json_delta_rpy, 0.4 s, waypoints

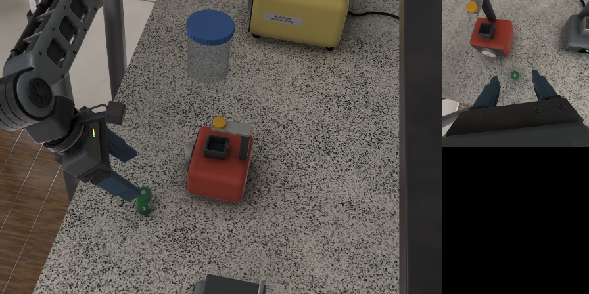R 461 542 111, -20 56 -80, 94 35 1, 68. Camera 1038 749 902, -64 -7 -76, -18 98 6

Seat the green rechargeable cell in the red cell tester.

{"arm": {"position": {"x": 5.0, "y": -11.1, "z": -19.2}, "rotation": {"roll": 1.7, "pitch": 0.5, "yaw": 2.3}}}
